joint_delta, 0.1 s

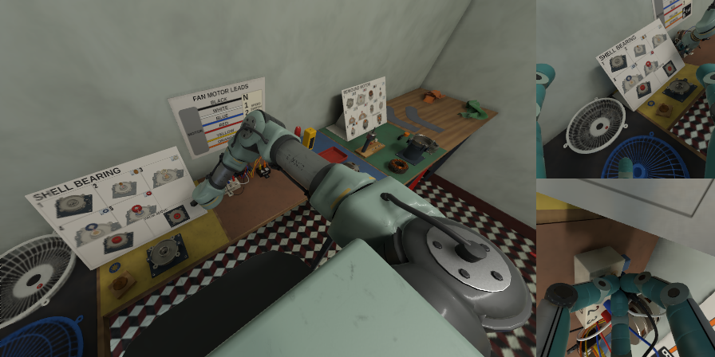R joints 88 5 -141 81 -161 71 -64, 654 -127 59, 70 -25 -67, 61 -26 75, 7, tips 0 -15 146, 10 -3 145, -9 -2 144. L joints -31 45 79 110 -89 101 -152, 283 511 375, 80 -54 -25, -50 -84 21, 142, tips 0 82 147, 71 -41 147, -71 -41 147. Torso joints 443. Base. Head -33 48. Camera 90 -40 676, 57 -37 -74, -54 -84 0

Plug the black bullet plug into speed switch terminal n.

R497499500497501498499499t500500500i483497491m516497491 B500500500 E501500
